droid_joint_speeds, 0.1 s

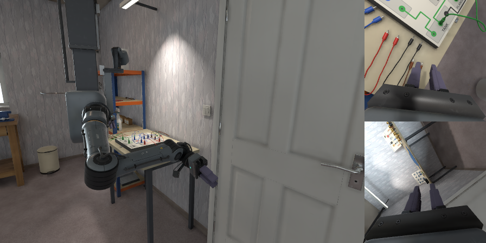R joints -4 71 -3 116 -23 -99 45, 451 -618 992, 28 -91 -29, 26 37 -89, 25. L joints 20 119 -81 77 -32 64 -154, 129 731 921, 18 -41 -90, -76 -64 13, 25. Torso joints 353. Base. Camera 92 -1163 1355, 37 90 -20, 92 -38 2

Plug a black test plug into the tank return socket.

[0.00, 0.00, 0.00, 0.00, 0.00, 0.00, 0.00, 0.73, 0.25, -0.16, -0.15, -0.07, 0.24, -0.05, -0.10, 0.73, 0.000, 0.000, 0.000, 0.00]
